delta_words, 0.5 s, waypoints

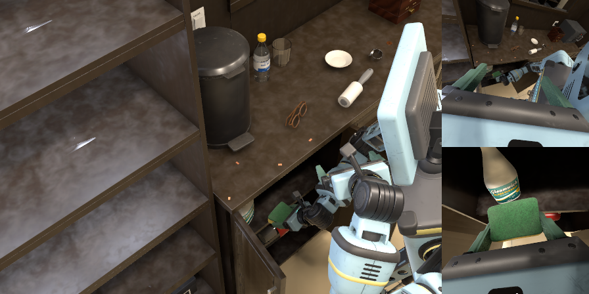R 134 1666 1061, -55 70 46, 64 0 77, 84. L 224 911 711, -8 53 85, 97 -14 18, 110. Camera 1812, -5 76 65, 100 6 0

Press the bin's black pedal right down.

R left 4 up 12 near 44 ccw 10 close 1 L right 0
